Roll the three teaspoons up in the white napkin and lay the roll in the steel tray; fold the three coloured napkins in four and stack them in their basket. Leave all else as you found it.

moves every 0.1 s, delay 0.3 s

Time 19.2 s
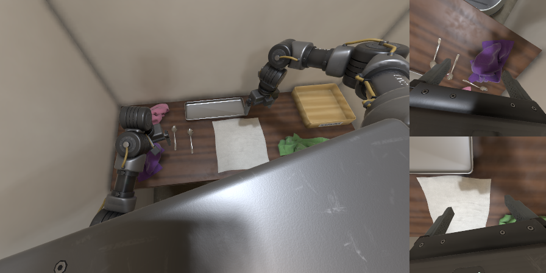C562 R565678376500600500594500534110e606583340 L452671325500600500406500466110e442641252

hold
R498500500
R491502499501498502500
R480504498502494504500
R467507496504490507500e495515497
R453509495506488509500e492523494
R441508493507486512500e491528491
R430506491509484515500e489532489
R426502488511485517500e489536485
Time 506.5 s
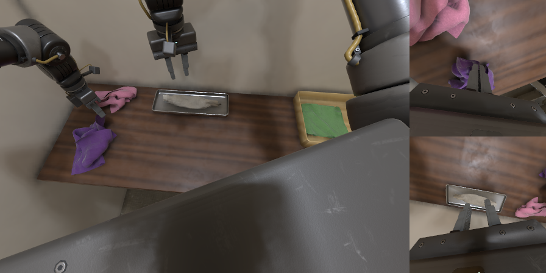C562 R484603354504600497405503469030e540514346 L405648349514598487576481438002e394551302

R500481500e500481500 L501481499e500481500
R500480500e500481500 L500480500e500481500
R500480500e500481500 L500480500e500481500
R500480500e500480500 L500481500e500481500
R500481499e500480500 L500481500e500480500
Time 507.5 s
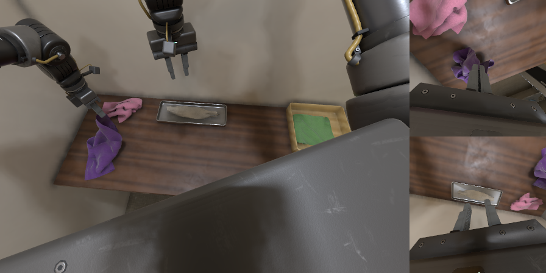C562 R484602354504600497405503469030e540514346 L405648349514598487576481438002e394551302

R500479500e500478500 L500479500e500479500
R500479500e500479500 L500479500e500479500
R500480499e500480500 L501480499e500480500
R500480500e500480500 L500480500e499479500
R501482500e500481501 L500481500e500481500
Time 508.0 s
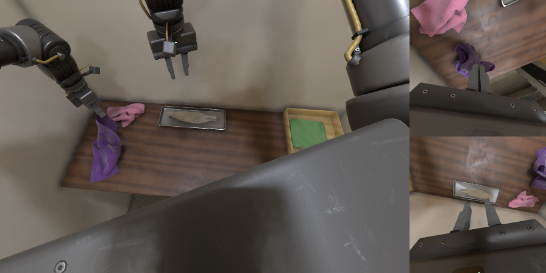C562 R484603354504600497405503469030e540514346 L405648349514598487576481438002e394551302

R501486500e499484502 L500486500e501485501
R500491500e499489502 L501492500e501491500
L500497500
R500500500
hold
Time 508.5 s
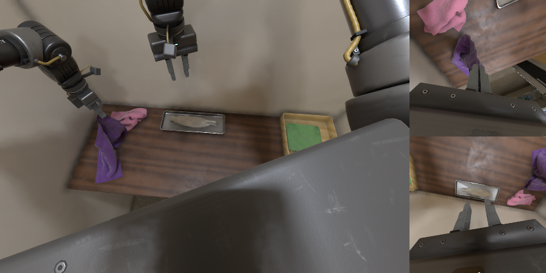C562 R484605354504600497405503469030e539515347 L405650349514598487576481438002e394553302

hold
hold
hold
hold
hold
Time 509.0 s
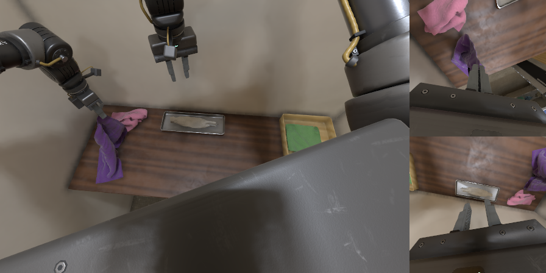C562 R484605354504600497405503469030e540515347 L405650349514598487576481438002e394553302

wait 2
R502501499499502501496 L500494498501501499500
R504503498497505502500 L500488496
R506506497495509504500 L501480495502502499500
R508508496493511505500 L502475494502502498500
R510510496492512505500 L502473493502503498500
R510509495492512505500 L502473493502503498500
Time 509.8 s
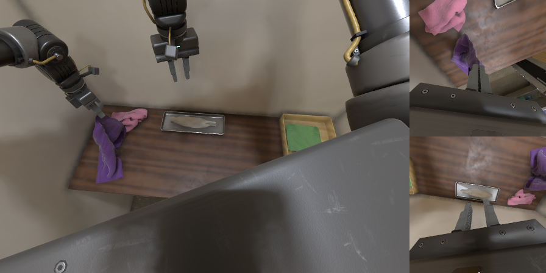C562 R486606353501600493403499475026e544517349 L405646348514598488575481437002e391549300

R508509495493512505500 L503475493502503499500
R507508495493512506500 L503475493502502498500
R507509494492512506500 L504476492502502498500
R507508494492512505500 L504477493502502498500
R508509494493512505500 L505477493502503498500
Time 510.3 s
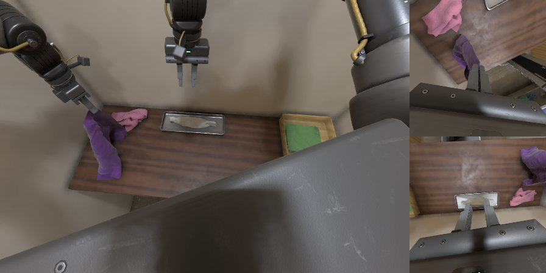C562 R490611351489598481401488497026e557526353 L406633344517598491571482432002e383539294

R507509494493512505500 L505478493502503498500
R507509494493512505500 L506480493502503499500
R507508494492512505500 L506480493502502499500
R506508494492512506500 L507481493502502498500
R506508494492511506500 L507482494502503498500
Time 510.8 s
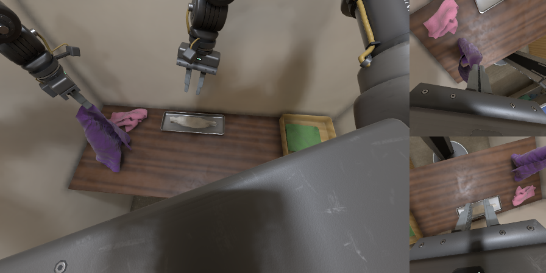C562 R493616348475593472404480520026e570536355 L409622341519598495568483429002e378532288

R506508494493511505500 L507484494502503498500
R506508494493512505500 L507485494502503498500
R506509494493512505500 L508487493502502498500
R505508494492512506500 L509487494502503498500
R505508494492512506500e526516494 L510488494503504498500
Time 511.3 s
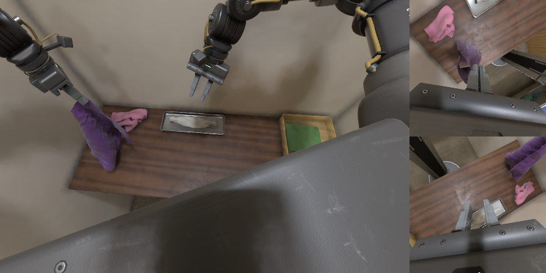C562 R497620345460586467413476543026e584546354 L412613338522598498564484425002e375527283

R505508494493512505500 L511489494504504497500
R505509493493512505500 L513489494504504497500
R504508492493512505500 L515489494504505497500
R504508492493512506500 L518489494504505497500
R505508492492512506500 L520489493504505497500
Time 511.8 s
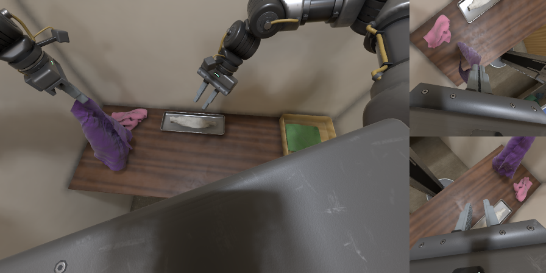C562 R499624342445577467427475563026e596555351 L417607335526597502559486420002e372525279

R505508492492512505500 L523490493504505497500e499495496
R505508491493512505500 L525491494504505497500e500496498
R504508490493512506500 L526491493504504496500e501497499
R504508490493512506500 L528491493504504496500
R504508490492512505500 L530491493505505497500
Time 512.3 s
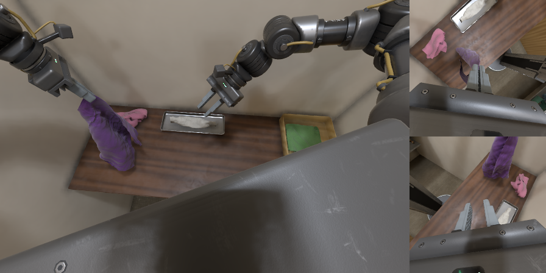C562 R501629337431566471446479582026e608564345 L429601331532595507550489414002e371522277

R504508490492512505500 L531492493505505497500
R504508489493512505500 L532493493504505497500
R504508489493512505500 L533494493504505497500
R503508489493512506500 L535494493504505497500
R503509489493512506500 L536495493504505496500
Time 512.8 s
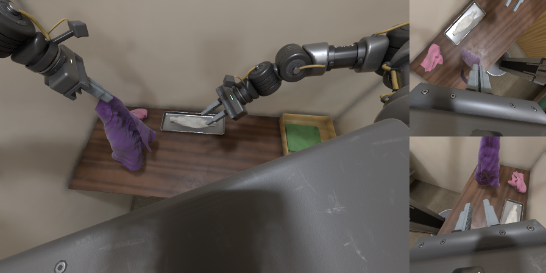C562 R503633332420557478465486593026e617572337 L443597328537592511544493410002e373522278

R504509488492512506500 L537496493504505496500
R504508488492512505500 L537497493504504497500
R503506491494509504500 L530498494504503498500e513496511
R502504493496507503500 L522498496503503498500
R500503497 L511499498
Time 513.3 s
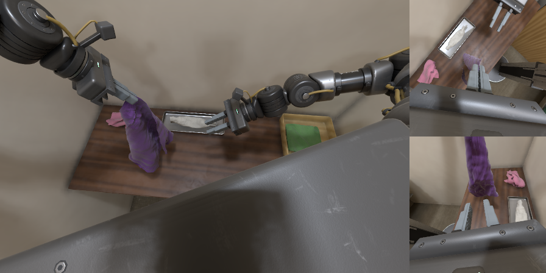C562 R505637327412546490487497599026e624579329 L462595324543589514536498407002e379522284

hold
R499500500 L499500500
hold
hold
hold
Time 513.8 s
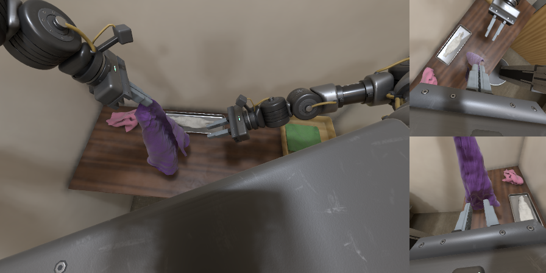C562 R505638325410544494493500600026e625582326 L468595323545588515533500406002e381521287

hold
R499500499 L501499500
R499500499
hold
L500500499
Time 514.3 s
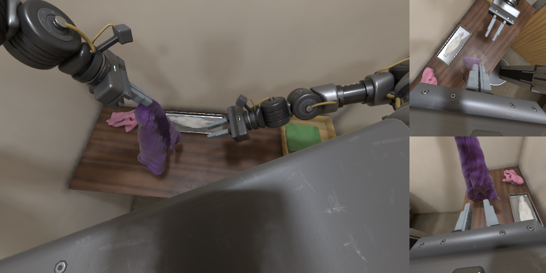C562 R505638325410544493493500600026e625582326 L468595323545588515533500406002e381521287

L500500499
hold
hold
hold
hold
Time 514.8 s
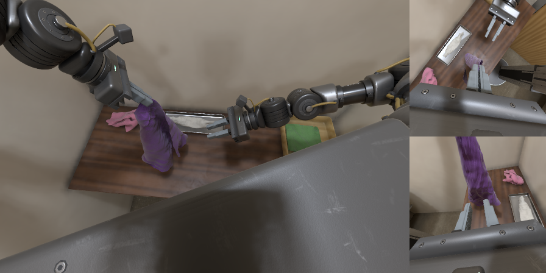C562 R505638325410544493493500600026e625582326 L468595323545588515533500406002e381521287

hold
hold
hold
hold
hold
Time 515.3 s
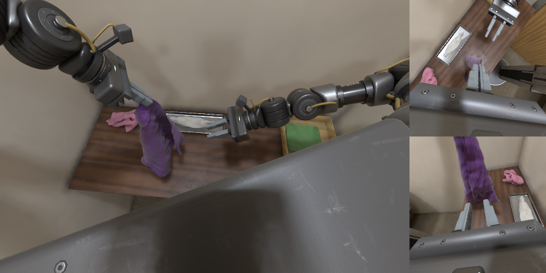C562 R505638325410544493493500600026e625582326 L468595323545588515533500406002e381521287

hold
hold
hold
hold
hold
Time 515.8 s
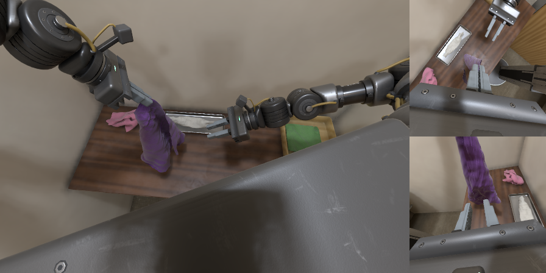C562 R505638325410544493493500600026e625582326 L468595323545588515533500406002e381521287

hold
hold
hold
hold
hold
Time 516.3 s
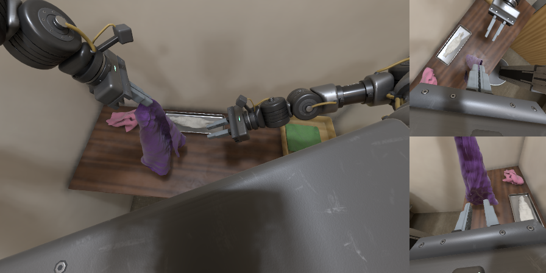C562 R505638325410544493493500600026e625582326 L468595323545588515533500406002e381521287

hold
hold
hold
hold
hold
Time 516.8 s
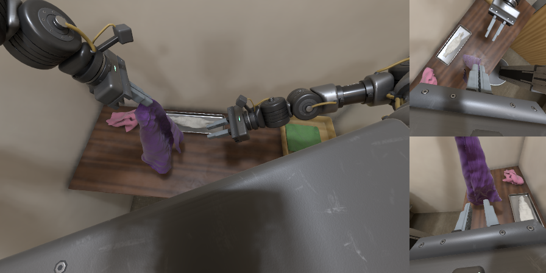C562 R505638325410544493493500600026e625582326 L468595323545588515533500406002e381521287

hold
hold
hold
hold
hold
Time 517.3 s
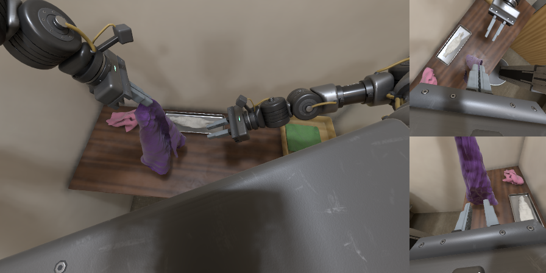C562 R505638325410544493493500600026e625582326 L468595323545588515533500406002e381521287

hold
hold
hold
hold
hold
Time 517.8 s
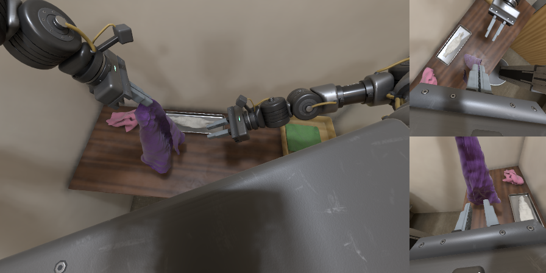C562 R505638325410544493493500600026e625582326 L468595323545588515533500406002e381521287

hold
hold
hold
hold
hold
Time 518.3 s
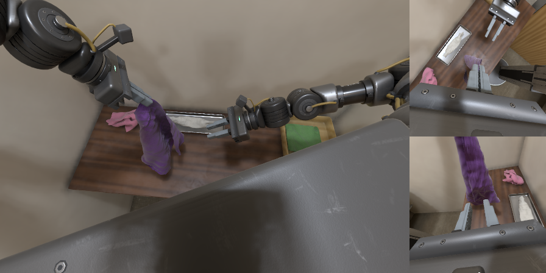C562 R505638325410544493493500600026e625582326 L468595323545588515533500406002e381521287

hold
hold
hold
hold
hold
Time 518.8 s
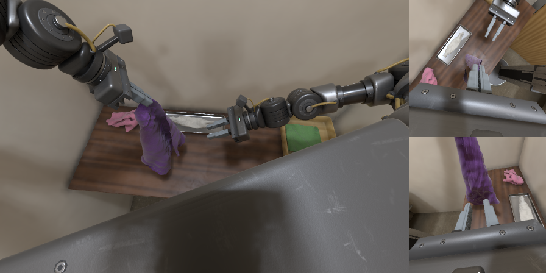C562 R505638325410544493493500600026e625582326 L468595323545588515533500406002e381521287

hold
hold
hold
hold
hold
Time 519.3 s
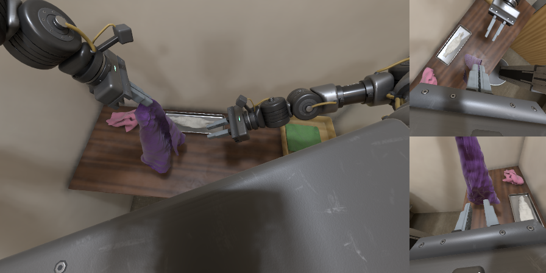C562 R505638325410544493493500600026e625582326 L468595323545588515533500406002e381521287

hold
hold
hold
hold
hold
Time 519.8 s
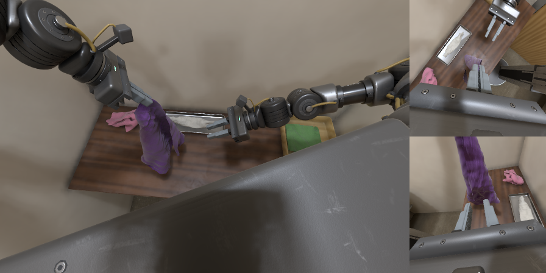C562 R505638325410544493493500600026e625582326 L468595323545588515533500406002e381521287

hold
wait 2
R499501499500501501500 L500500500500498500500
R498503499500503501500 L500500500500495500500
R496506498500505500500 L500500500500492500500
R495507498500506500500 L501499500500490500500
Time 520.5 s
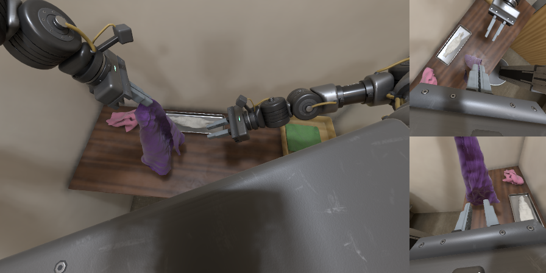C562 R505638325410544494493500600026e625582326 L468595323545588516533500406002e381521287

R495508498500506500500 L500499500501489500500
R495508498500506501500 L500500500501489500500
R495508498500506501500 L500501500500489500500
R495509498500506500500 L501500500500489500500
R495509498500506500500e494512499 L500500500500488500500
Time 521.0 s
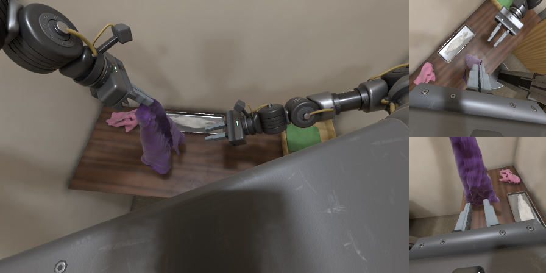C562 R503642324410543501502500600026e624587325 L468595323542588523548500412002e382520287

R496508498500506500500e494512498 L500500500500488500500
R495508498500507501500e495514496 L500500499500488500500
R495508498500507501500 L500499500500489500500
R496509498501506500500 L500500500500489501500
R495508498501506500500 L500500500500488501500
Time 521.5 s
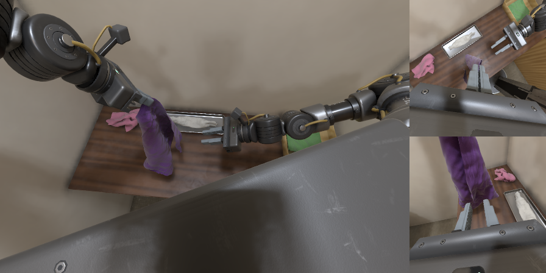C562 R501646323410542511512500599026e621594323 L468595323536588531565500424002e386517288

R495508498500506500500 L500500500500488500500
R495508497500507501500 L499500500500488500500
R496508498500507501500 L499500499500489500500
R496508497500506500500 L500499499500489500500e515488503
R496508498500506500500 L500499500500489500500
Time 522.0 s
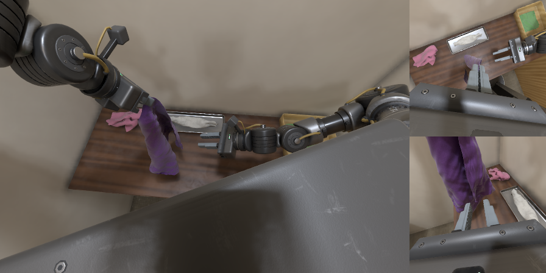C562 R498650322412542521523500597026e618602320 L468595324529588538579500439002e391513290

R495508498500506500500 L500500500500488500500
R495509498500507501500 L500501499500488500500
R496508499500506501500 L500500499500489500500
R497507498500505500500 L499499499500491500500
R497504499500504500500 L499499500500493500500
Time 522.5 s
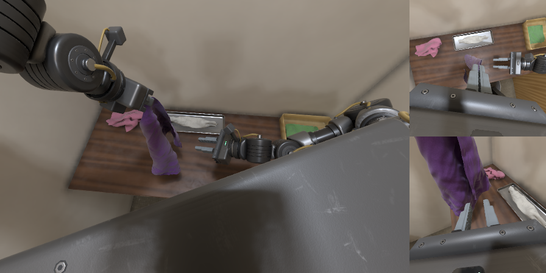C562 R496655321414541531534500594026e614611315 L468595323521588543590500456002e399509292

R498503499
L500500500
R500500500
hold
hold
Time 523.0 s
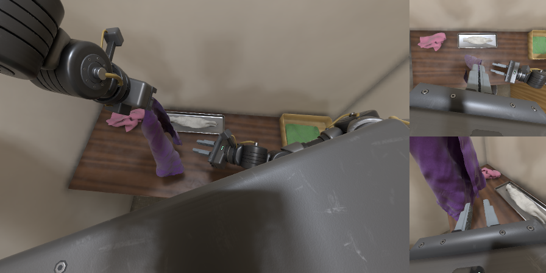C562 R495657321416541537540501592026e612615312 L468595323516588545594500467002e402506293

hold
hold
hold
hold
hold
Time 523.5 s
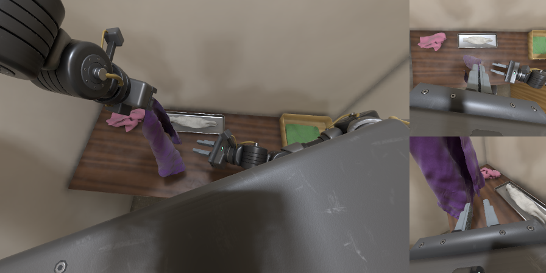C562 R495657320416540537540501592026e612615312 L468595323516588545594500467002e403506293

hold
hold
hold
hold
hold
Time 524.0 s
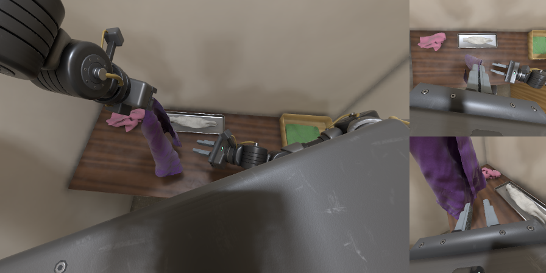C562 R495657320416541537540501592026e612615312 L468595323516588545594500467002e403506293

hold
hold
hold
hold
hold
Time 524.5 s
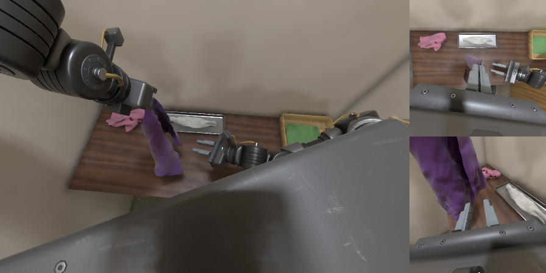C562 R495657320416540537540501592026e612615312 L468595323516588545594500467002e403506293

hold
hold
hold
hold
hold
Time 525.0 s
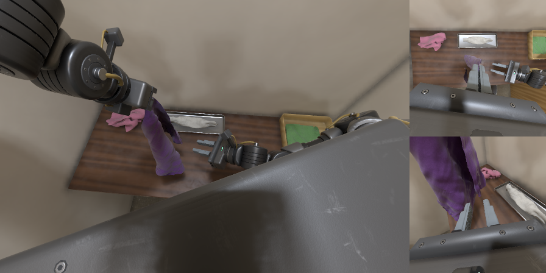C562 R495657320416540537540501592026e612615312 L468595323516588545594500467002e403506293

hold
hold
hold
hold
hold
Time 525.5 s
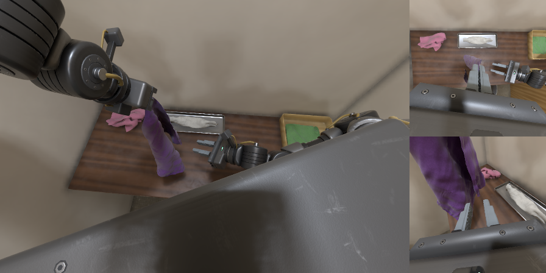C562 R495657320416540537540501592026e612615312 L468595323516588545594500467002e403506293

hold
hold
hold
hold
R496502501500499500500
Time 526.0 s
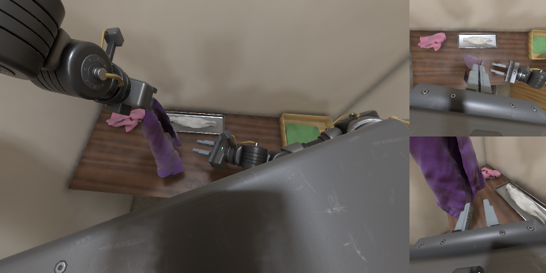C562 R495657320416540537540501592026e612615312 L468595323516588545594500467002e403506293

R492505503500498500500
R487508504500496500500
R484510505501495499500
R482511506501494499500
R481511505500494500500
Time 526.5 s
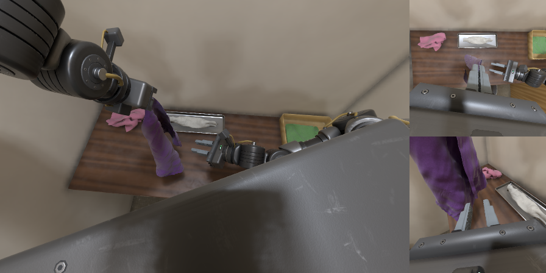C562 R492659321415540534538501593026e610615314 L468595323516588545594500467002e403506293

R481510505500495500500
R482510505500496499500e482501512
R482509505e481503510
R481509505500499500500
R484507504
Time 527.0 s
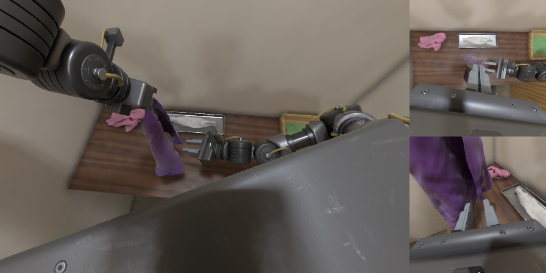C562 R482665324413541527529499596026e602616320 L468595323516588545594500467002e403506293

R489505503
R495502501
R498501500
R500500500
hold
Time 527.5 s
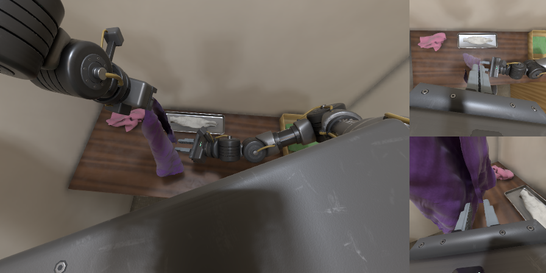C562 R475668326412541526528499596026e595619321 L468595323516588545594500467002e403506293

hold
hold
hold
hold
hold
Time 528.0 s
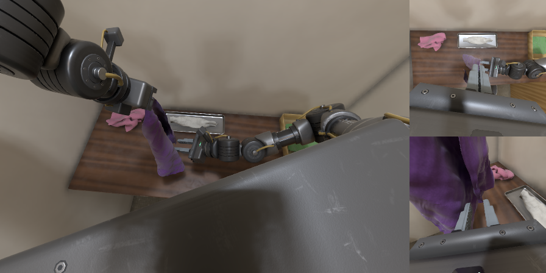C562 R475668326412541526528499596026e595619321 L468595323516588545594500467002e403506293

hold
hold
hold
hold
hold
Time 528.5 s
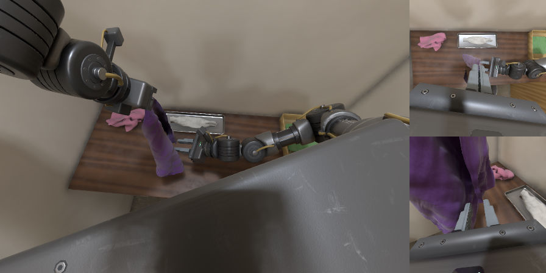C562 R475668326412541526528499596026e595619321 L468595323516588545594500467002e403506293

hold
hold
hold
hold
hold
